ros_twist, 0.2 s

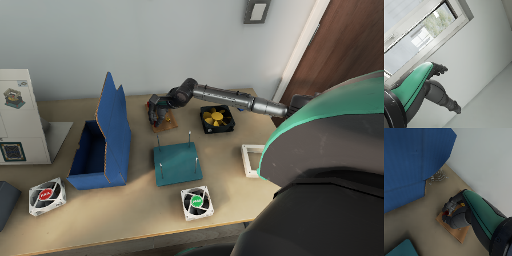R 553 -268 35, 0 28 -96, 100 1 0, 5, tips 15 35 124, 24 55 126, 7 56 125, -9 40 59, -21 40 54. L 407 436 742, 99 -7 15, -3 -96 -27, 96, tips 15 12 123, 21 -106 124, 4 -106 125, -13 -107 122, -28 -104 102. Base. Head -39 46. Camera 88 -51 567, 50 -44 -75, -63 -78 4

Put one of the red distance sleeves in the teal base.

right_twist: {linear: {x: -0.028, y: -0.006, z: 0.097}, angular: {x: -0.01, y: -0.01, z: 0.06}}
right_gripper: {position: 0.000}
right_thumb: {thumb_x: 0.000, thumb_y: 0.000, thumb_z: 0.000}
right_index: {index_x: 0.000, index_y: 0.000, index_z: 0.000}
right_middle: {middle_x: 0.000, middle_y: 0.000, middle_z: 0.000}
right_ring: {ring_x: 0.000, ring_y: 0.004, ring_z: -0.006}
right_little: {little_x: -0.001, little_y: 0.003, little_z: -0.005}
left_twist: {linear: {x: 0.000, y: 0.000, z: 0.000}, angular: {x: 0.00, y: 0.00, z: 0.00}}
left_gripper: {position: 0.096}
left_thumb: {thumb_x: 0.000, thumb_y: 0.000, thumb_z: 0.000}
left_index: {index_x: 0.000, index_y: 0.000, index_z: 0.000}
left_middle: {middle_x: 0.000, middle_y: 0.000, middle_z: 0.000}
left_ring: {ring_x: 0.000, ring_y: 0.000, ring_z: 0.000}
left_little: {little_x: 0.000, little_y: 0.000, little_z: 0.000}
cmd_vel: {linear: {x: 0.000, y: 0.000}, angular: {z: 0.00}}
head: {pan: 0.00, tilt: 0.00}
